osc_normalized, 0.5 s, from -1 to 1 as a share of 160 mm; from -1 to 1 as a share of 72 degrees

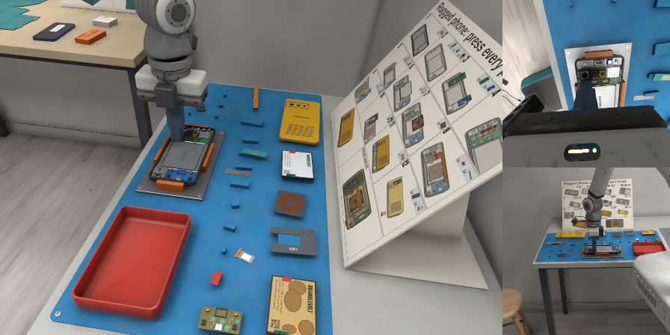R 480 246 34, 0 0 -100, 95 -31 0, 0. Camera 502 -311 407, 17 75 -64, 98 -18 5

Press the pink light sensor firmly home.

[0.109, -0.048, 0.189, 0.000, 0.002, -0.083, 0.27]
